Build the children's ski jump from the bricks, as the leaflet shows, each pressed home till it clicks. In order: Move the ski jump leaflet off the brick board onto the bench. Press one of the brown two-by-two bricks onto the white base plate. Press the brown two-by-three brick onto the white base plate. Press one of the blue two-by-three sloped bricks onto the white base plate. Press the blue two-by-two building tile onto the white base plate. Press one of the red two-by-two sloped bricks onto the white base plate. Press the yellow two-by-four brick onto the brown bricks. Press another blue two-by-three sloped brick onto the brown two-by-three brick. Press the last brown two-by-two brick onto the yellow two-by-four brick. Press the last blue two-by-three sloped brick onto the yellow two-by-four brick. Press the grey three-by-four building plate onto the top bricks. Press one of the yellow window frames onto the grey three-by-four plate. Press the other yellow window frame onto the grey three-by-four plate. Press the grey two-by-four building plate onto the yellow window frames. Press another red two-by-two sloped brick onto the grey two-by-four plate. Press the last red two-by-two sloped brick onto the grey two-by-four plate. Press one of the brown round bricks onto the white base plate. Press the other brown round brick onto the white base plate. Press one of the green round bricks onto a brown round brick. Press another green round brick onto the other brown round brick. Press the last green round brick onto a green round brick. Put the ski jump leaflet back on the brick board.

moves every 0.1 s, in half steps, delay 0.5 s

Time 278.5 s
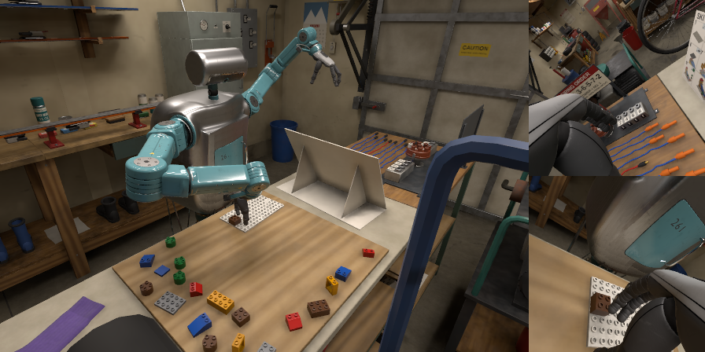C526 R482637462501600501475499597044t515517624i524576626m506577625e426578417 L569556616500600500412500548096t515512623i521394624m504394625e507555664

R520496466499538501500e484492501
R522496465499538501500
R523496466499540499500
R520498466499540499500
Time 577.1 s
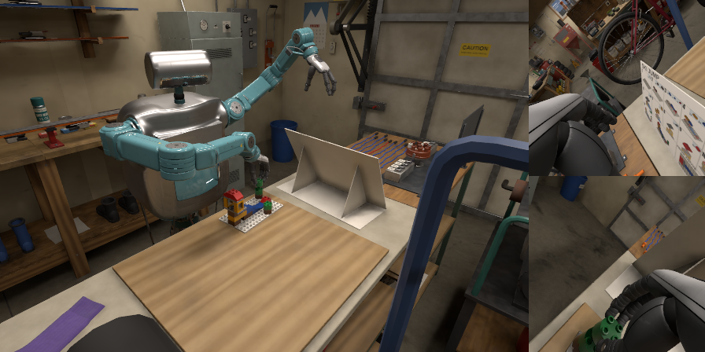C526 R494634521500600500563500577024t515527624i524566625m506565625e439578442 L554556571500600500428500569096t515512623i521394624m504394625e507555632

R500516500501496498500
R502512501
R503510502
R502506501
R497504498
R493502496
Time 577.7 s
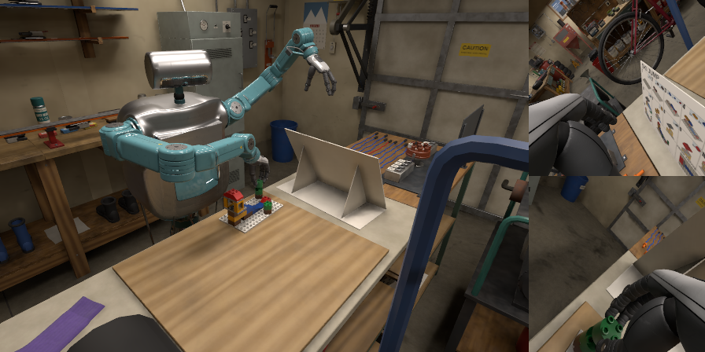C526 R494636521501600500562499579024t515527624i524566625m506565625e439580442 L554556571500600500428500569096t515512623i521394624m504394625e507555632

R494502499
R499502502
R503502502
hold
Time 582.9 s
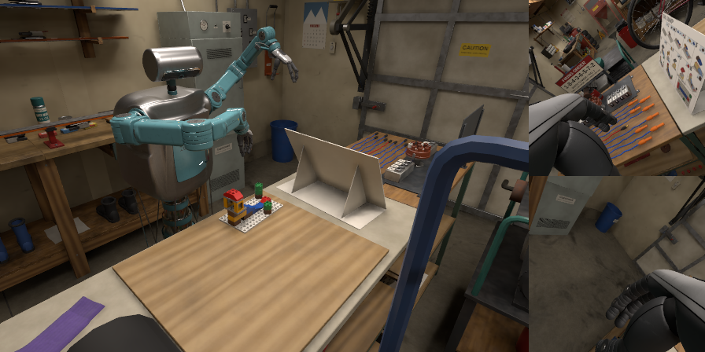C526 R478627578500600500539500592026t515526625i523567625m506567625e445575487 L523556642500600500412500548096t515512623i521394624m504394625e461555689

R510494476504506493500
R522488451507510485500
R533482430510514479500
R539476422512518475500
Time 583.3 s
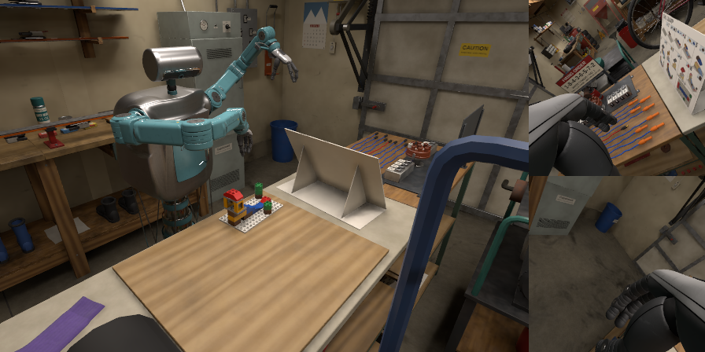C526 R478627578500600500539500592026t515526625i523567625m506567625e445575487 L523556642500600500412500548096t515512623i521394624m504394625e461555689

R543468418512520472500
R546460420512520472500
R548454423511518471500
R551450426509518469500e454502452
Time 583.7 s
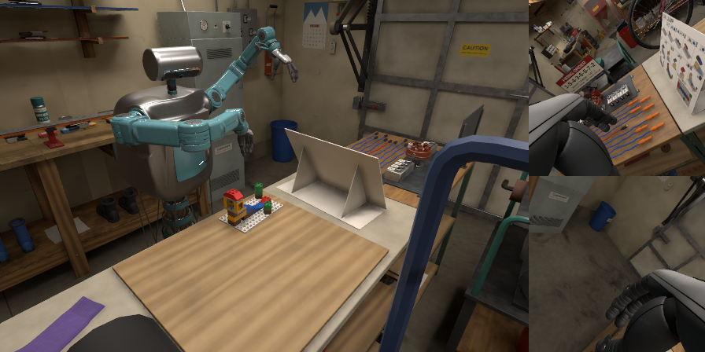C526 R482625569510599505544492589026t515526625i523567625m506567625e440575478 L523556642500600500412500548096t515512623i521394624m504394625e461555689

R551444429508520468500e461500465
R554440432508520468500
R557440438506518469500
R562442441505520468500
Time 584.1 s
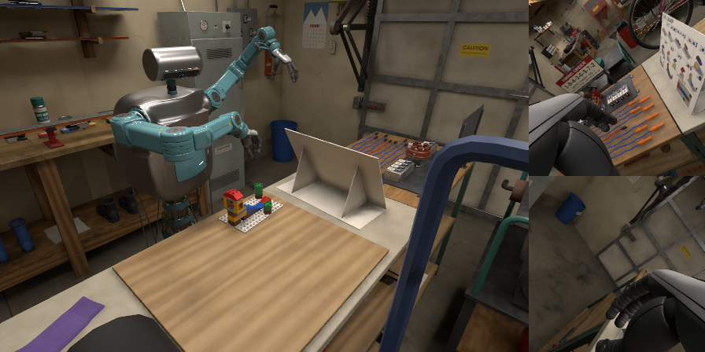C526 R491617555528595510552476582026t515526625i523567625m506567625e430577465 L523556642500600500412500548096t515512623i521394624m504394625e461555689

R568444446504522469500
R572446451502522468500
R579450461501524469500
R584454469501526472500
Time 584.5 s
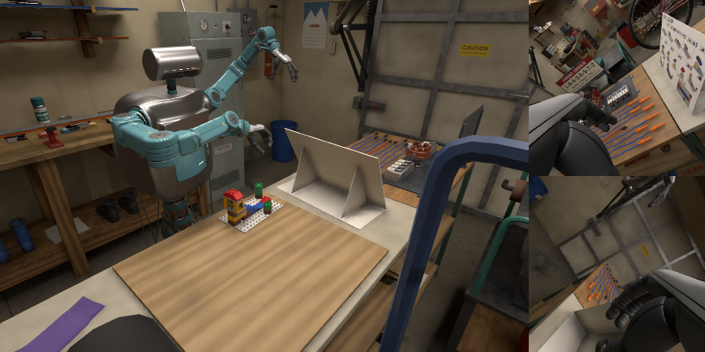C526 R503605540551585510555459572026t515526625i523567625m506567625e423578458 L523556642500600500412500548096t515512623i521394624m504394625e461555689

R590460478498526474500
R592468487496526476500e551524554
R585482491496524479500e548526556
R571494493498520483500e538528552
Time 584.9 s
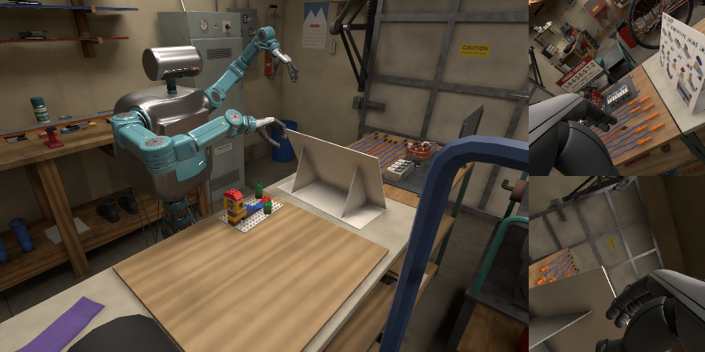C526 R521591527572569501555443561026t515526625i523567625m506567625e424583460 L523556642500600500412500548096t515512623i521394624m504394625e461555689

R544512497497512489500
R518522499499506493500
R506518500
hold
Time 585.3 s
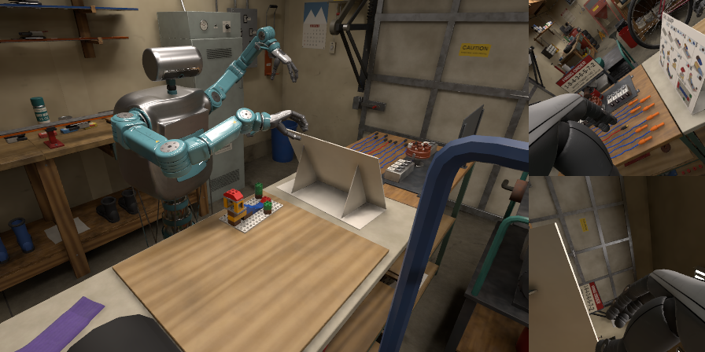C526 R538584523581558488555435553026t515526625i523567625m506567625e434588470 L523556642500600500412500548096t515512623i521394624m504394625e461555689

hold
hold
R517514503500502500500
R535526502500504500500t500504500i500499501m500498501
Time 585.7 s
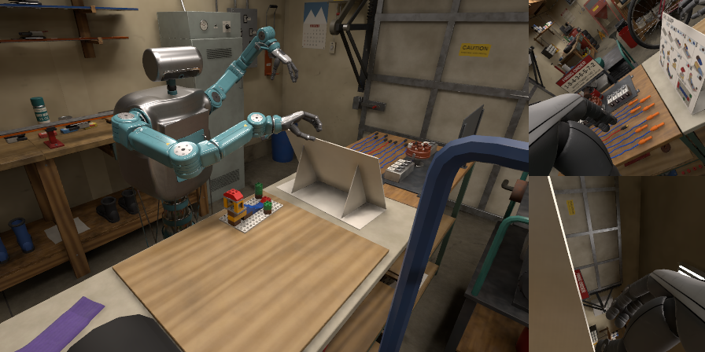C526 R546587522583552480554432550026t515526625i523567625m506567625e437594475 L523556642500600500412500548096t515512623i521394624m504394625e461555689

R542532498t500506500i500497501m500496501
R538530491t500506500i500496500m500495500
R530526488t500505500i500494500m500494500
R523518489t500505500i500494500m500494500
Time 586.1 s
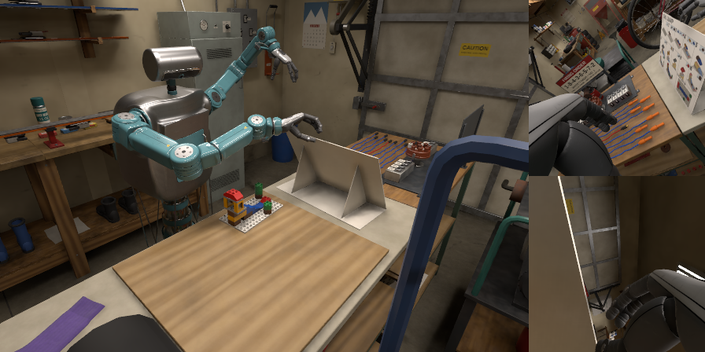C526 R547588522583552480554432549026t515526625i523567625m506567625e438594476 L523556642500600500412500548096t515512623i521394624m504394625e461555689

R514510495t500505500i500495500m500494500
R504504499t500505500i500494500m500494500
Rt500500499i500494500m500494500
Ri500494500m500494500
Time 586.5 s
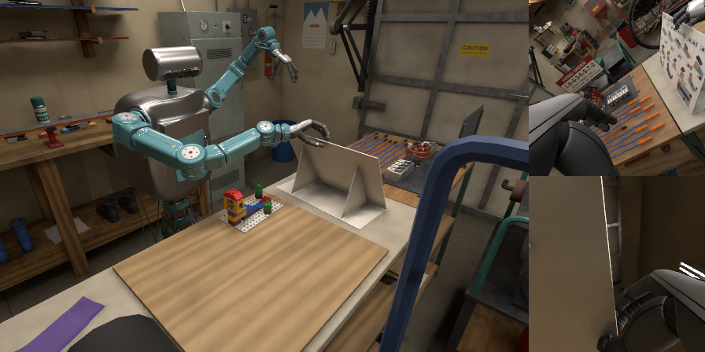C526 R556595520583552479555432548013t515533625i524562626m506561626e441597482 L523556642500600500412500548096t515512623i521394624m504394625e461555689

Rt500507498i500496499m500497498
Rt502522493i498492496m499492495
Rt504532487i497488494m499488492
Rt504531485i497488494m498485491
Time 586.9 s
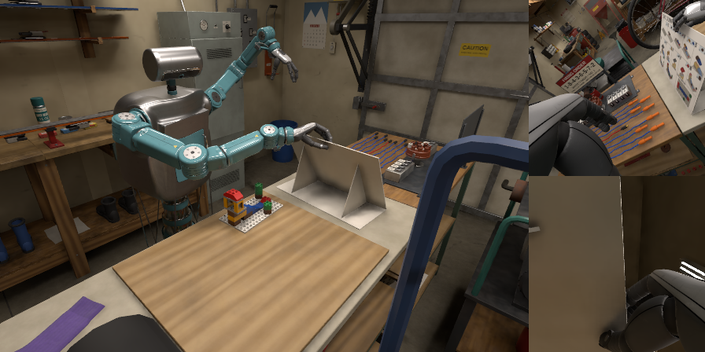C526 R557595520583551479555432549004t515536625i524556626m506555626e441597483 L523556642500600500412500548096t515512623i521394624m504394625e461555689

Rt505532483i497486493m497482489
Rt504533482
hold
R501494501t504533482i493488493
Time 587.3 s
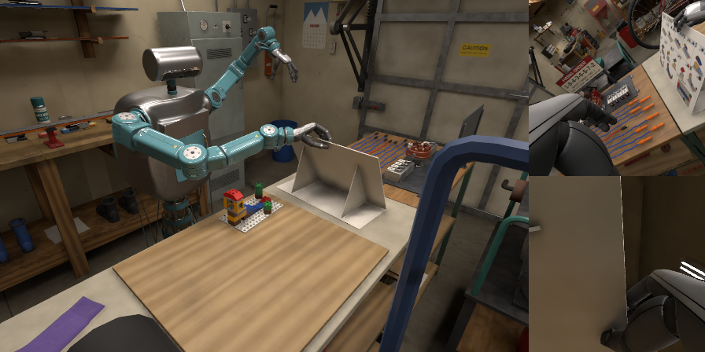C526 R557596520583552479555432549000t515540624i523551624m507554625e441597483 L523556642500600500412500548096t515512623i521394624m504394625e461555689

R501482501
R501468501
R501458501
R503450503
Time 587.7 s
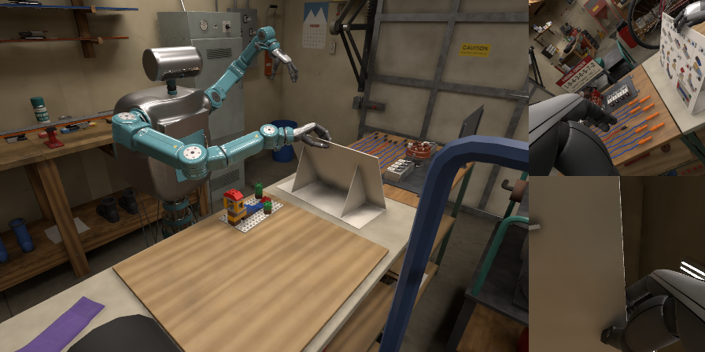C526 R557595520583552479555432549000t516540624i528550624m508553625e441597483 L523556642500600500412500548096t515512623i521394624m504394625e461555689

R503444506t506532483m496480488
R503438503500502500500e508448503
R500432497501506499500e504448502
R493436484501512499500
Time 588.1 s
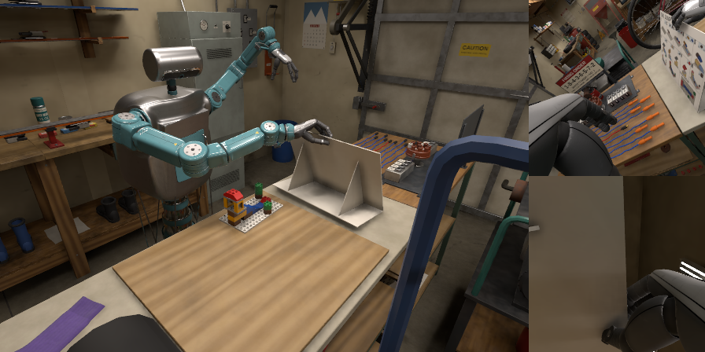C526 R557590520583552479555432549000t515541623i526550624m508555626e442593483 L523556642500600500412500548096t515512623i521394624m504394625e461555689

R484450469500520500500
R476466454500528500500
R471482450500532500500t507532483i494487493m497480487
R472494447500534500500
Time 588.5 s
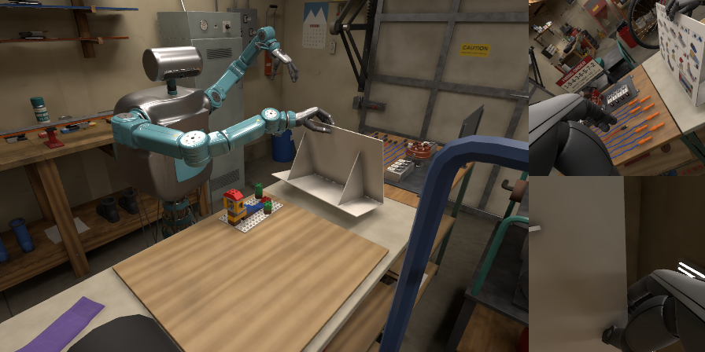C526 R558577520583552477556432547000t515541623i526550624m507555626e443583484 L523556642500600500412500548096t515512623i521394624m504394625e461555689

R470498446501534499500
R470498446501534499500
R472500444500534500500e495496491
R473500446500532500500
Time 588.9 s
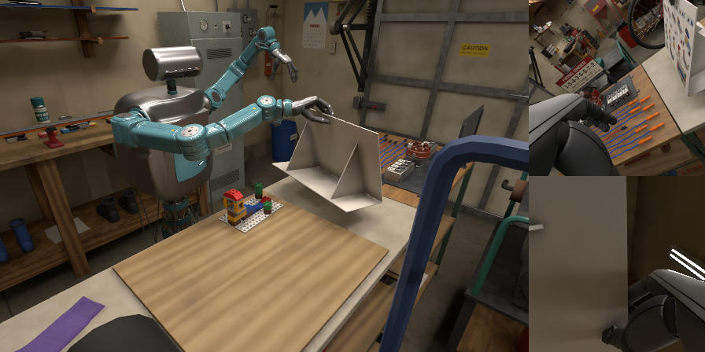C526 R553570511577552463564432536000t515541623i526550624m507555626e442580481 L523556642500600500412500548096t515512623i521394624m504394625e461555689

R472498447499532499500t508532482i492486493
R472500447500534500500
R473498446500534500500
R473498446500534500500
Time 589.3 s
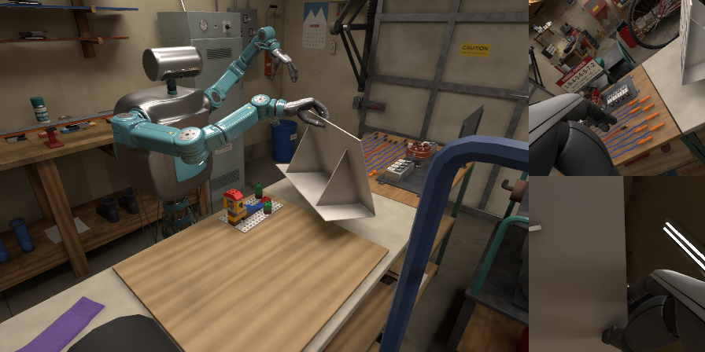C526 R547570499566552445570432519000t515541623i527550623m507555626e441581479 L523556642500600500412500548096t515512623i521394624m504394625e461555689

R472498444500534500500
R472498444500532500500e499492499
R474498444500532500500e500488500
R474498444500534500500e500490503
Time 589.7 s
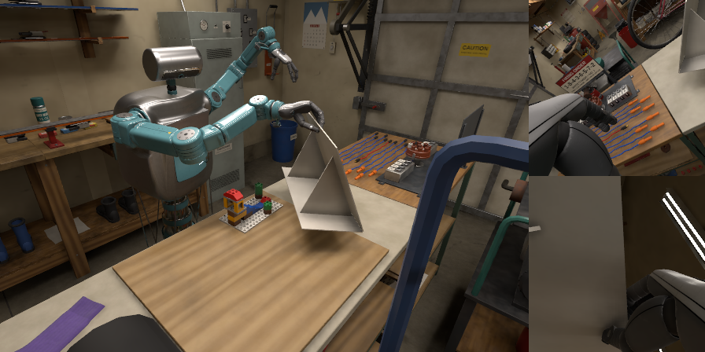C526 R540570487551552431573432502000t515541623i526551624m507554626e440581478 L523556642500600500412500548096t515512623i521394624m504394625e461555689

R473500446500534500500e503492506
R473498446499534499500t509532482i493484491
R473498443499534499500
R473498443500532500500
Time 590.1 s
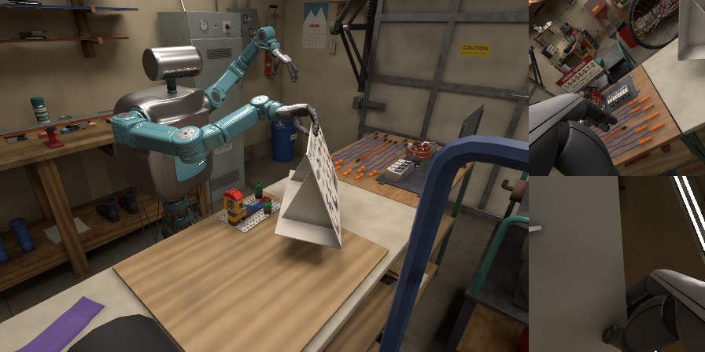C526 R534570474533552421572432485000t515541623i526551624m507554626e440580478 L523556642500600500412500548096t515512623i521394624m504394625e461555689

R474498444500532500500
R473498443500532500500
R473498443499534501500
R474502444500532500500
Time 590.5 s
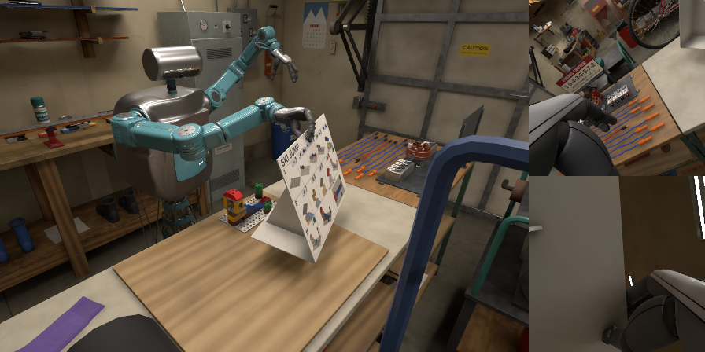C526 R527570462512552415565432468000t515541623i524551624m507554626e441578480 L523556642500600500412500548096t515512623i521394624m504394625e461555689

R476508446499530499500
R477522450499528499500
R481540460500524500500
R488554476500514500500
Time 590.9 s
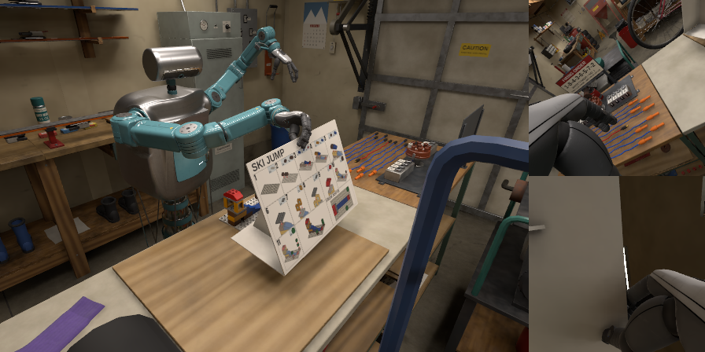C526 R521570449491552415556432453000t515541623i524551624m507554625e442577482 L523556642500600500412500548096t515512623i521394624m504394625e461555689

R493558493
R494554503
R493548510
R491538514e496518487
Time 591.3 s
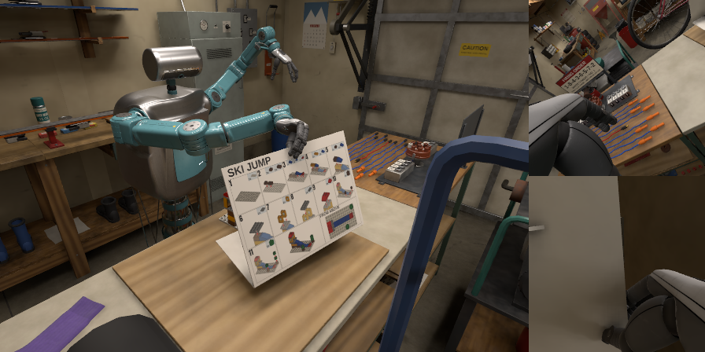C526 R515575439474552419545432442000t515541623i524551624m507554625e445578486 L523556642500600500412500548096t515512623i521394624m504394625e461555689

R488530517500502500500
R488522514500502500500
R490516512
R493510507
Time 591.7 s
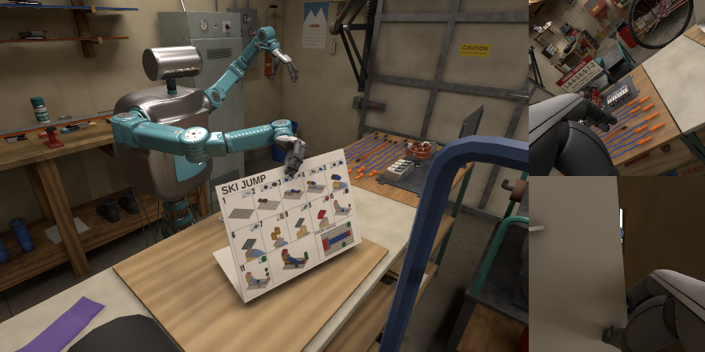C526 R514586439473552419544432441000t515541623i524551624m507554625e444584484 L523556642500600500412500548096t515512623i521394624m504394625e461555689

hold
R499502499
hold
hold
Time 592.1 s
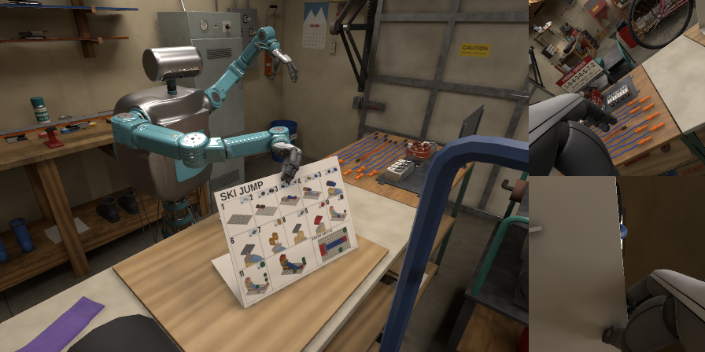C526 R512591442472552419544432441000t515541623i524551624m507554625e442587482 L523556642500600500412500548096t515512623i521394624m504394625e461555689

R501502499t508525488i496487494m498485491
Rt503509497i499496498m499495497
Rt500499500i501500500m499500500
Ri501501500m499501500
Rt500499500i500502500m500502500
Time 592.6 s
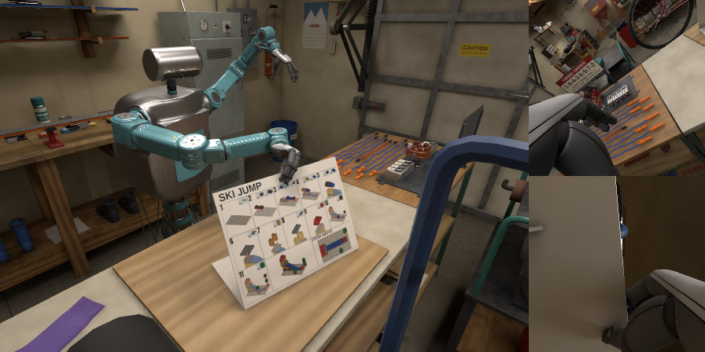C526 R511592442472552419544432441000t515541623i524551624m507554625e442588482 L523556642500600500412500548096t515512623i521394624m504394625e461555689

Rt501499500i500503500m500503500
Rt501495500i500506500m500506500
Rt501489500i500510501m500509500
Rt501489500i500509501
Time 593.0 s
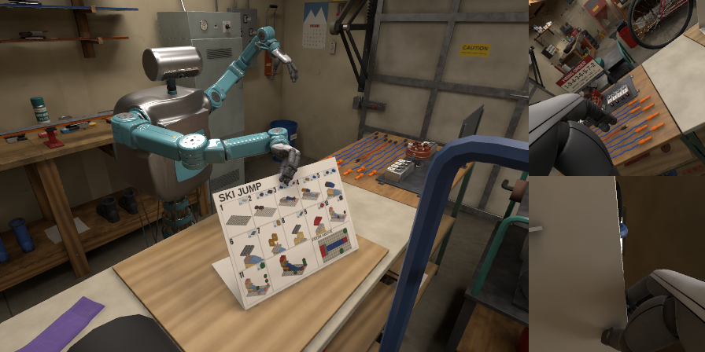C526 R511592442472552419544432441001t514538624i524553625m507555625e442588482 L523556642500600500412500548096t515512623i521394624m504394625e461555689

Rt501491500
Rt500497500
Rt500501500
R499498501t500503501
R501494507i499501500
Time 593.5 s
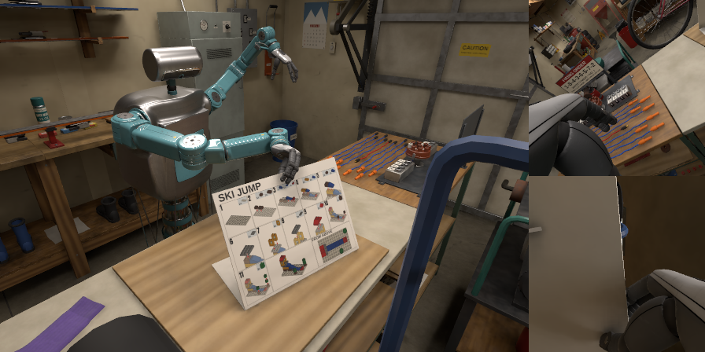C526 R511592442472552419544432441019t515529624i524562625m507564625e442588482 L523556642500600500412500548096t515512623i521394624m504394625e461555689

R507488513
R514480523
R515474530
R515472533
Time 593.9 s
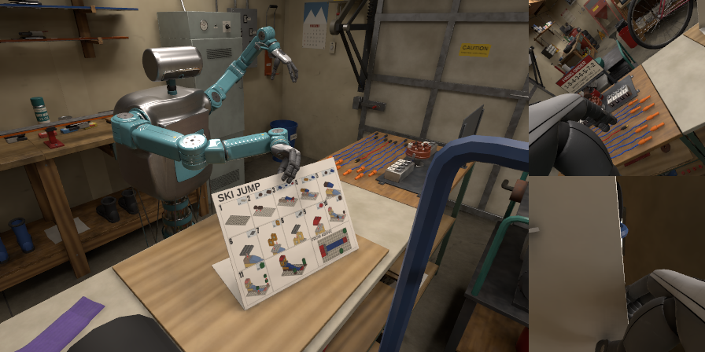C526 R511592442472552419544432441023t516527624i524565625m507565625e442588482 L523556642500600500412500548096t515512623i521394624m504394625e461555689

R515474530
R509484519
Re503488506
R500500500
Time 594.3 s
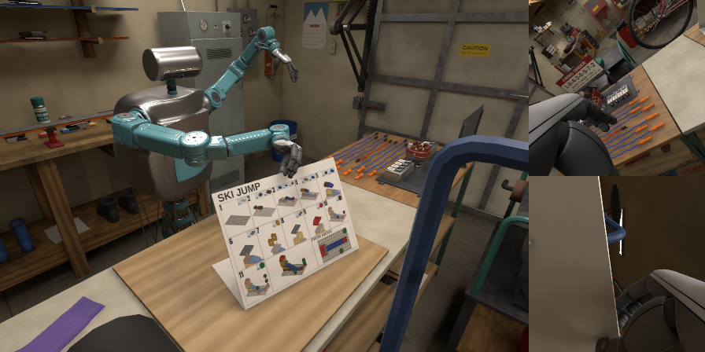C526 R514588447472552419544432441022t516528625i523565625m507565625e444585486 L523556642500600500412500548096t515512623i521394624m504394625e461555689

hold
hold
hold
R500482500
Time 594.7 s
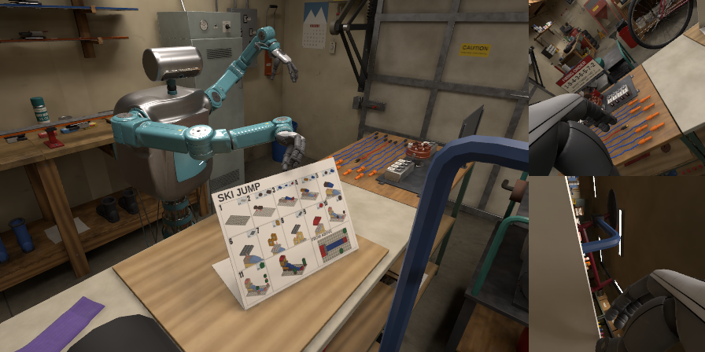C526 R516585451472552419544432441022t516528625i523565625m507565625e446582491 L523556642500600500412500548096t515512623i521394624m504394625e461555689

R500464500e501470501
R500454500
R500454500
R500462500
R500470500
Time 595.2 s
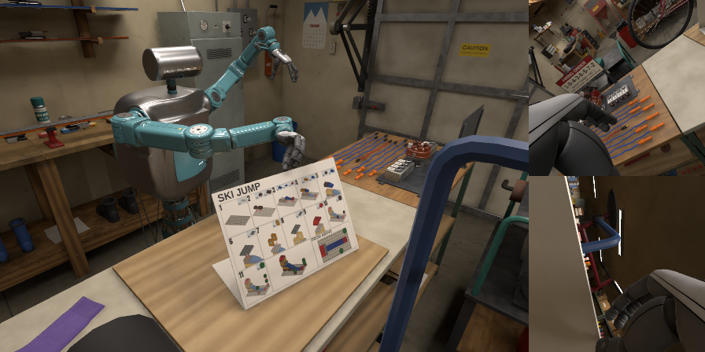C526 R516584451472552419544432441022t516528625i523565625m507565625e446581491 L523556642500600500412500548096t515512623i521394624m504394625e461555689

R500482500
hold
hold
hold
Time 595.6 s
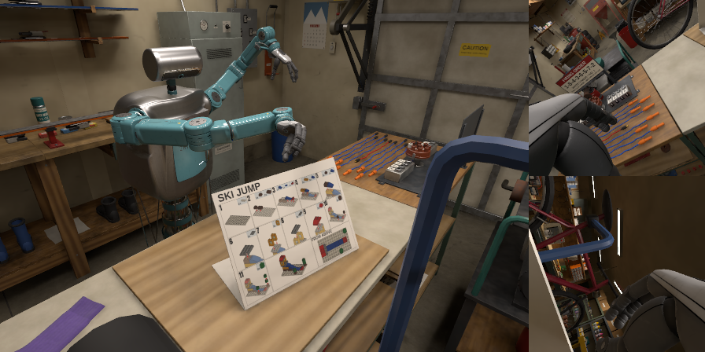C526 R516575451472552419543432441022t516528625i523565625m507565625e447575492 L523556642500600500412500548096t515512623i521394624m504394625e461555689

hold
hold
hold
hold
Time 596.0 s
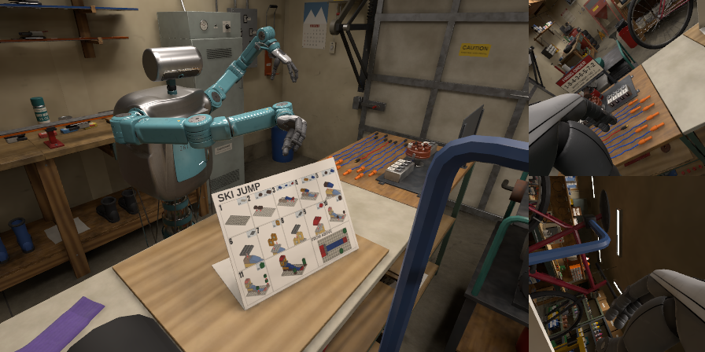C526 R516572451472552419544432441022t516528625i523565625m507565625e447574492 L523556642500600500412500548096t515512623i521394624m504394625e461555689

hold
hold
hold
hold
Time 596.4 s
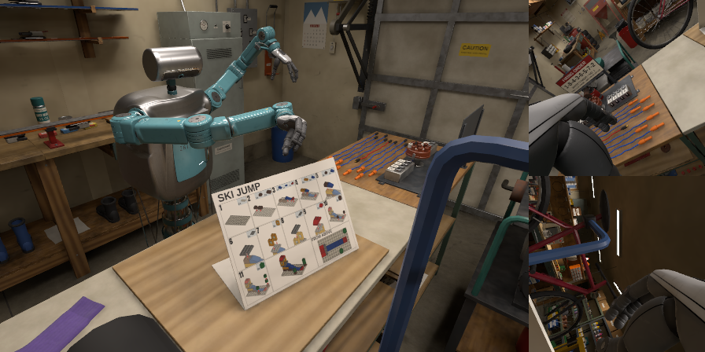C526 R516572451472552419544432441022t516528625i523565625m507565625e447574492 L523556642500600500412500548096t515512623i521394624m504394625e461555689

hold
hold
hold
hold
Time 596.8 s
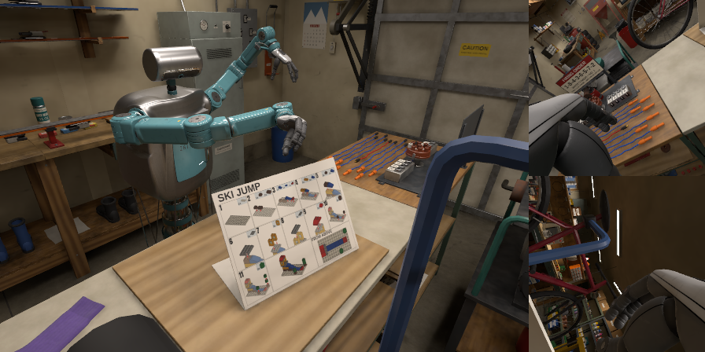C526 R516572451472552419544432441022t516528625i523565625m507565625e447574492 L523556642500600500412500548096t515512623i521394624m504394625e461555689

done
